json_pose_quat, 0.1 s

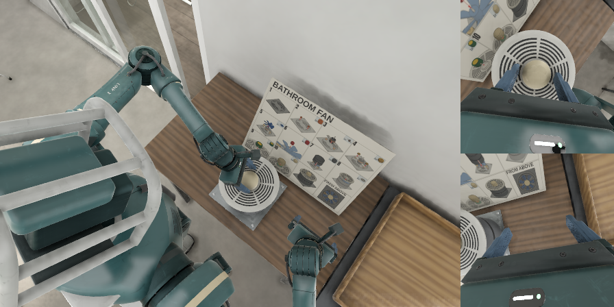R 392 -297 155, 52 6 -85, 11 -99 -1, 110. L 374 -47 144, 24 -40 -88, -86 -52 0, 70. Base. Camera 155 -243 1051, 24 30 -92, 73 -68 -4
{"right": {"position": [0.392, -0.297, 0.155], "rotation": [0.018, -0.961, -0.051, -0.273], "gripper": 0.110}, "left": {"position": [0.374, -0.047, 0.144], "rotation": [0.118, 0.845, -0.477, 0.210], "gripper": 0.070}, "base": [0.000, 0.000, 0.000]}

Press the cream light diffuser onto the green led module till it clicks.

{"right": {"position": [0.392, -0.296, 0.155]}, "left": {"position": [0.368, -0.026, 0.170], "gripper": 0.110}}
